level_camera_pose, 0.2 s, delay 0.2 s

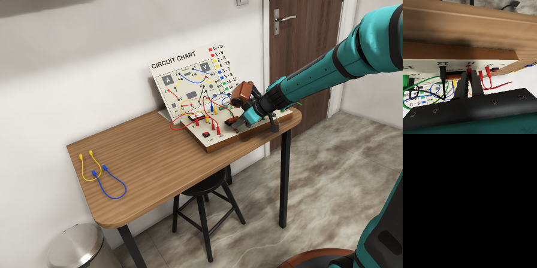R 64 476 811, -63 64 43, -56 0 -83, 10. Base. Camera 1298, -8 52 85, 99 15 0
R516619453437564543444500417010 B500500500

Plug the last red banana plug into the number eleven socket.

R516622453437564543444500417000
